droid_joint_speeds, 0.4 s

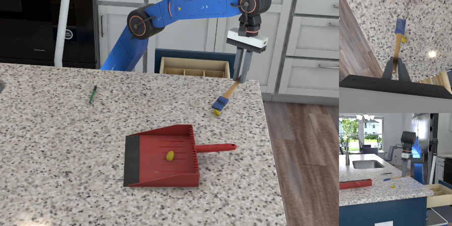R joints 33 24 47 -7 108 85, 861 -499 1027, -6 -10 -99, -86 52 0, 16. Camera 660 -1980 1849, -2 83 -56, 100 6 5

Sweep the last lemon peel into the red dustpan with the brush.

[-0.22, 0.26, -0.36, 0.01, 0.21, 0.89, 1.00]
